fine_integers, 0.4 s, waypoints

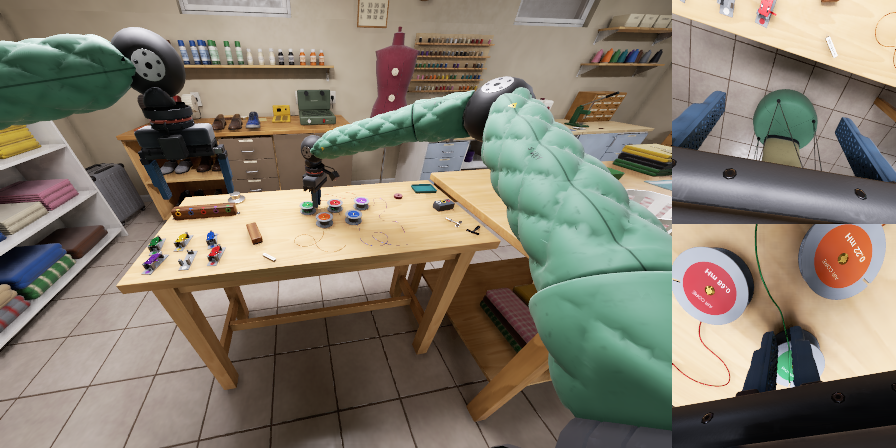R 905 -129 42, 0 0 -100, -83 55 0, 14. L 623 155 271, 0 0 -100, 0 -100 0, 110. Camera 150 -20 480, 79 -20 -58, -24 -97 0
90495,-12940,4238,14808,-27680,-33,1446,62280,15453,27093,-31414,19,31,11000

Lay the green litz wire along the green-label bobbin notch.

90475,-12954,4747,14837,-27659,-13,1600,62272,15467,27101,-31418,28,40,11000
